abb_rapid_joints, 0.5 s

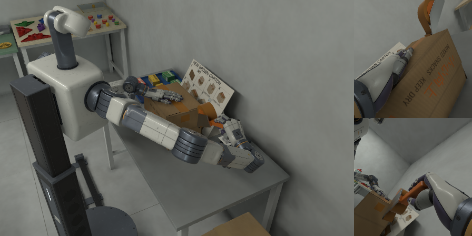R joints 61 85 -96 69 27 99 53, 423 -464 318, 38 87 -33, 7 33 94, 15, tips 14 31 124, 23 61 125, 6 62 126, -10 43 56, -22 42 51. L joints 28 22 -49 108 38 -44 2, 508 -66 165, 24 -39 -89, -53 71 -45, 29, tips 55 -104 75, 27 -143 96, 4 -153 102, -18 -145 97, -40 -123 85. Torso joints 744. Base. Camera -506 -1063 1154, 60 54 -59, 67 -74 0
T_ROB_R: MoveAbsJ [60.6,85.0,-96.1,68.5,27.4,98.9,53.5], vmax, fine, tool0;
T_ROB_R: g_MoveTo 15.4;
T_ROB_R: Set_thumb [14.0,31.2,123.9];
T_ROB_R: Set_index [23.0,61.4,125.4];
T_ROB_R: Set_middle [6.2,61.7,126.5];
T_ROB_R: Set_ring [-10.4,43.1,56.0];
T_ROB_R: Set_little [-21.9,41.7,50.8];
T_ROB_L: MoveAbsJ [28.2,22.3,-49.1,107.8,37.7,-43.7,2.1], vmax, fine, tool0;
T_ROB_L: g_MoveTo 29.4;
T_ROB_L: Set_thumb [55.2,-103.9,74.7];
T_ROB_L: Set_index [26.8,-143.5,96.5];
T_ROB_L: Set_middle [4.3,-153.3,101.9];
T_ROB_L: Set_ring [-17.7,-144.7,97.1];
T_ROB_L: Set_little [-39.9,-122.7,85.3];
Set_torso [744.5];
Set_base [0.0,0.0,0.0];

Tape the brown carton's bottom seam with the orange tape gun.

T_ROB_R: MoveAbsJ [60.5,85.3,-95.9,72.1,29.4,100.0,62.3], vmax, fine, tool0;
T_ROB_R: g_MoveTo 0.2;
T_ROB_R: Set_thumb [14.9,71.2,104.0];
T_ROB_R: Set_index [19.8,40.9,116.3];
T_ROB_R: Set_middle [5.2,37.0,111.5];
T_ROB_R: Set_ring [-10.7,42.6,55.8];
T_ROB_R: Set_little [-21.4,41.7,50.9];
T_ROB_L: MoveAbsJ [29.1,21.9,-49.8,106.0,38.9,-46.3,2.5], vmax, fine, tool0;
T_ROB_L: g_MoveTo 14.3;
T_ROB_L: Set_thumb [53.6,-104.1,74.1];
T_ROB_L: Set_index [26.8,-142.5,97.9];
T_ROB_L: Set_middle [4.4,-144.5,110.7];
T_ROB_L: Set_ring [-16.7,-133.7,108.1];
T_ROB_L: Set_little [-39.9,-118.8,89.9];
Set_base [0.0,0.1,0.0];
